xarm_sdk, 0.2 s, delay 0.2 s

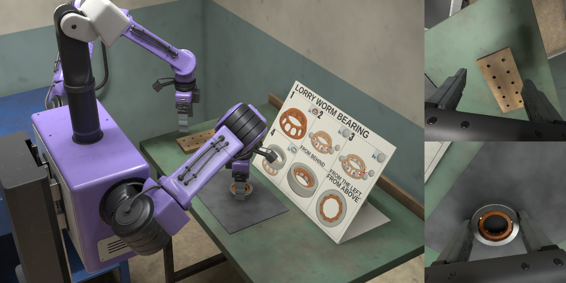R 488 46 883, 0 0 -100, -59 -81 0, 70. L 463 345 966, 0 0 -100, 59 81 0, 87. Base. Camera -204 -1033 1911, 40 73 -56, 87 -49 -1
right.set_servo_cartesian([488.1, 45.7, 883.3, 180.0, 0.2, -35.8])
right.set_gripper_position(632)
left.set_servo_cartesian([462.8, 344.9, 965.8, -180.0, 0.0, 143.8])
left.set_gripper_position(786)
base.move(0.0, 0.0, 0.0)

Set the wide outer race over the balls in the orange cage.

right.set_servo_cartesian([488.2, 45.9, 883.2, 180.0, 0.2, -35.8])
right.set_gripper_position(849)
left.set_servo_cartesian([462.6, 345.0, 965.8, -180.0, 0.0, 143.8])
base.move(0.1, 0.0, 0.0)
